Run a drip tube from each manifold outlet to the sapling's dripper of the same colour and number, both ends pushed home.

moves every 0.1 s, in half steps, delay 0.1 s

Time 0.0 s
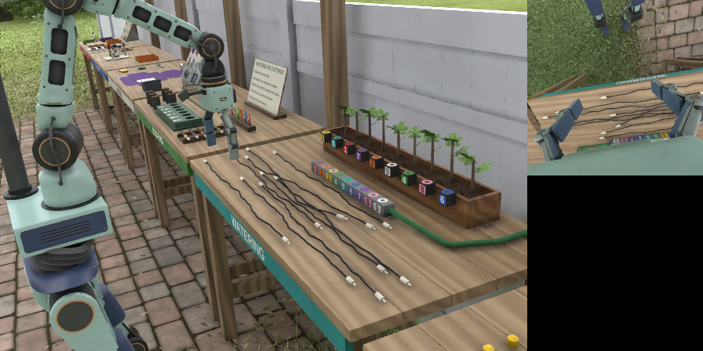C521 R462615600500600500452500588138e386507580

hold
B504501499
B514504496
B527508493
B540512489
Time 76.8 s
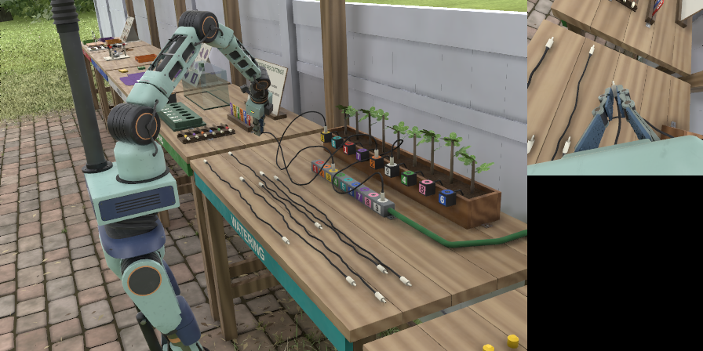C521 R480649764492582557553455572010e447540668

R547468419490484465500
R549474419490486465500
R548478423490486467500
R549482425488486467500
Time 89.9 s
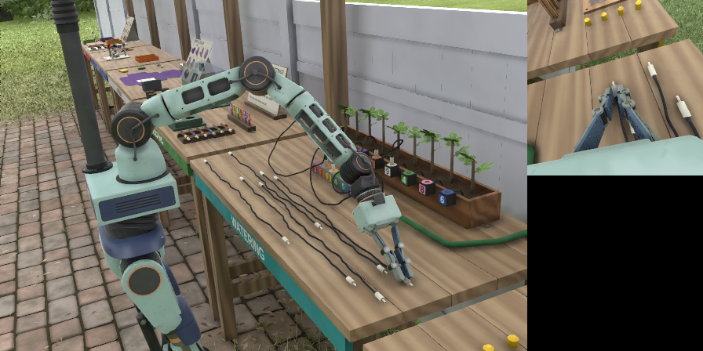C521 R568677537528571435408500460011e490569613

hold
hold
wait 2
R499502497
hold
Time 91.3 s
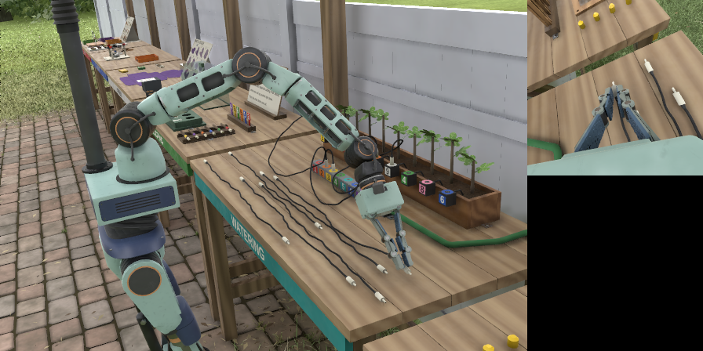C521 R568670539525577442405509471010e487561606

R505448525528520490500
R506446527529522488500
R503446528529522488500
R503448530528520490500
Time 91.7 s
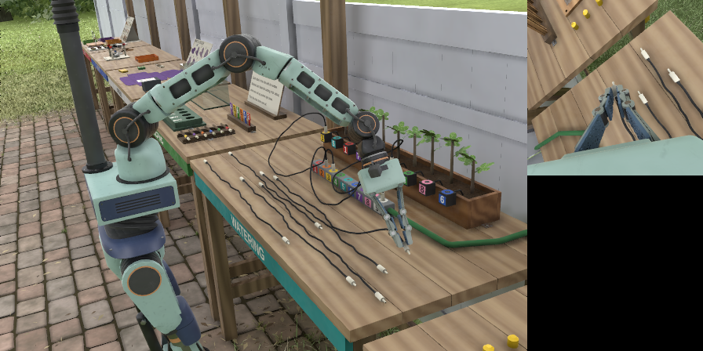C521 R569657544524587457403524492010e481551597

R505448535528520490500
R509450537528522490500
R512450540529522488500
R514454542529522488500
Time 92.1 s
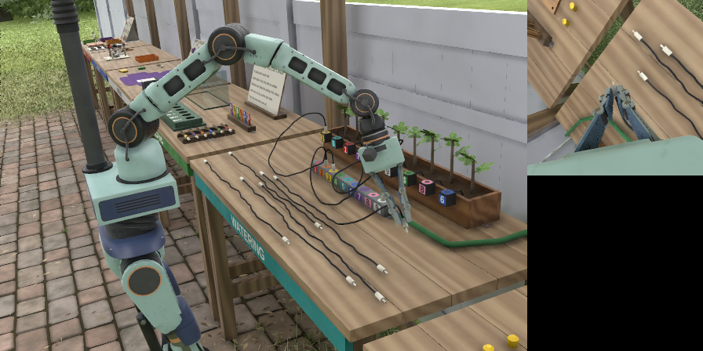C521 R571645552526593472406531514010e476544592

R515456545526520490500
R518460548528520490500
R520464548529520488500
R522468549529522488500
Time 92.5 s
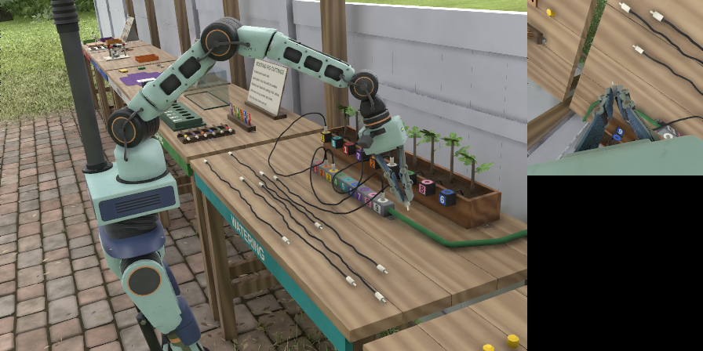C521 R574636562531594488412533535010e473541589

R523472552526522490500
R527476553526522490500
R531480554529520488500
R533484553529520488500
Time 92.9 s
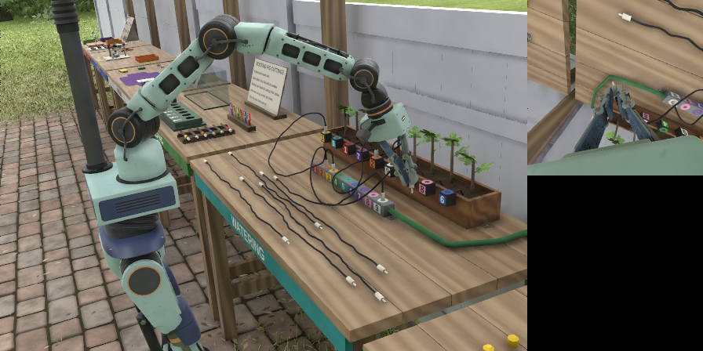C521 R580630573538593501422531555010e471539589

R534492551529520488500
R537498554529522488500
R540504553529522488500
R540508551527520488500
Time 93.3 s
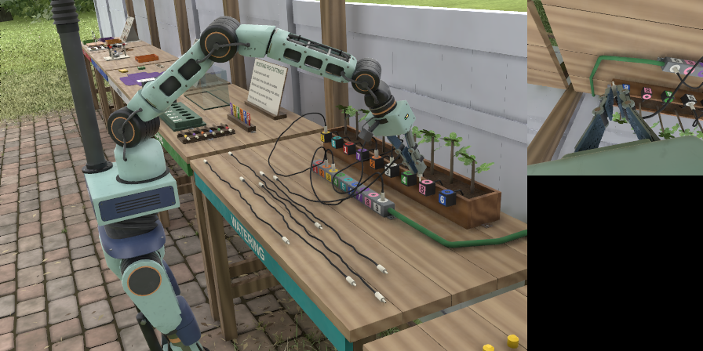C521 R588629585546587514435523573010e472540587

R542514547527520488500
R541520543527520488500
R543526541527522488500
R544534539527522488500
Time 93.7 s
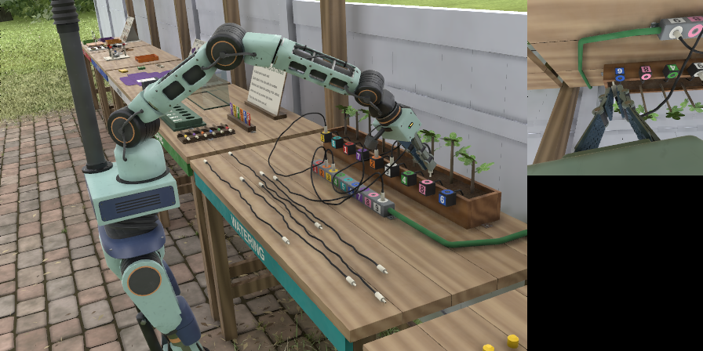C521 R597632595557579523449512585010e475545586

R548542539525518489500
R548548532518512491500
R540544526510506495500
R528534517
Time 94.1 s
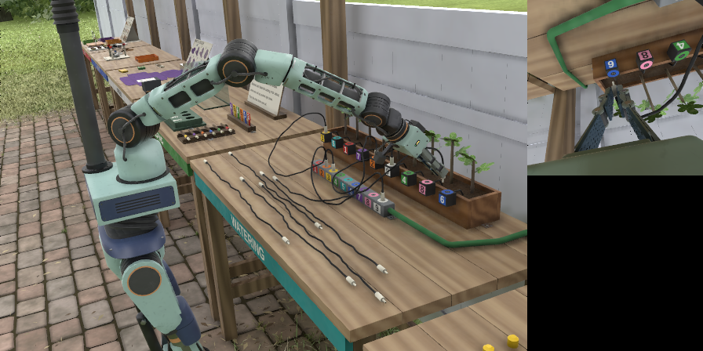C521 R607642603564571528460500592010e480555585

R515518507
hold
hold
hold
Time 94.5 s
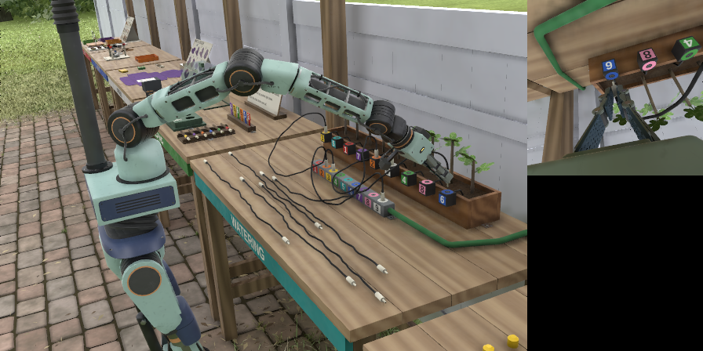C521 R610645604565570528460500592010e483561586

R500500500
hold
hold
hold
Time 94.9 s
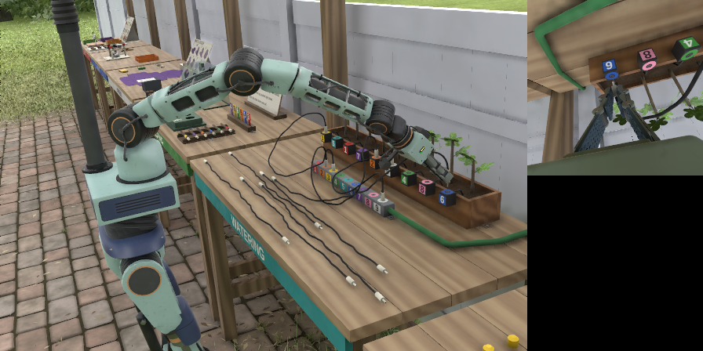C521 R610645604565571528460500592010e483561586

hold
hold
hold
hold
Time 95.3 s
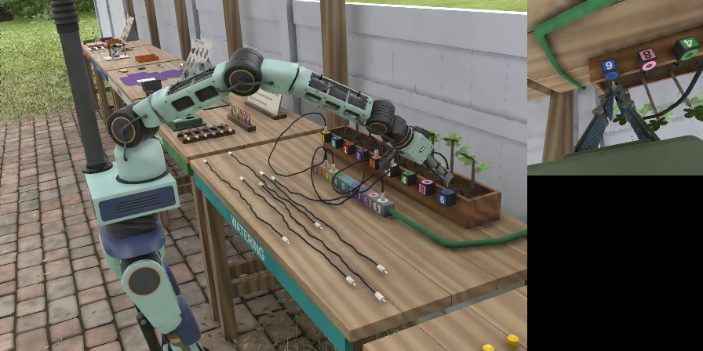C521 R610645604565571528460500592010e483561586

hold
hold
R500510500502500501500
R501520498506500502500
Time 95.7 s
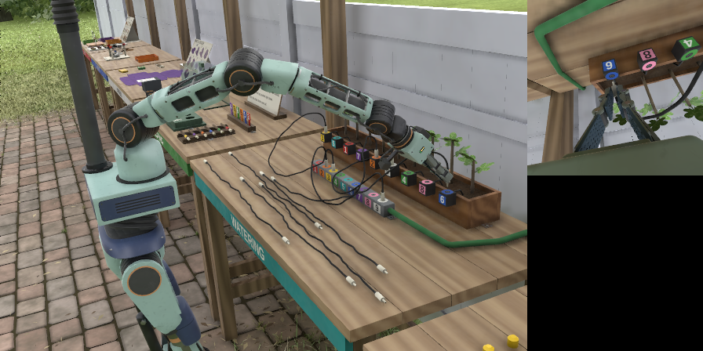C521 R610645604565571528460500592010e483561586

R501522498
R498518499
R497516501
R497518501499500502500
